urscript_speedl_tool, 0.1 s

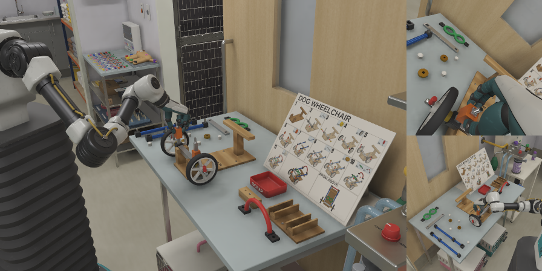R -124 594 1353, 1 100 1, 88 -2 48, 19, tips 15 28 124, 23 62 125, 6 62 125, -10 43 56, -22 42 51. Base. Camera 734, -2 42 91, 100 5 0

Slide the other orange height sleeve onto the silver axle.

speedl(in_tool([-0.011, -0.002, 0.071, 0.00, 0.00, 0.00]), a=5)
rq_move(245)
set_thumb([0.000, 0.000, 0.000])
set_index([0.000, 0.000, 0.000])
set_middle([0.000, 0.000, 0.000])
set_ring([0.000, 0.000, 0.000])
set_little([0.000, 0.000, 0.000])
set_base([0.000, 0.000, 0.00])
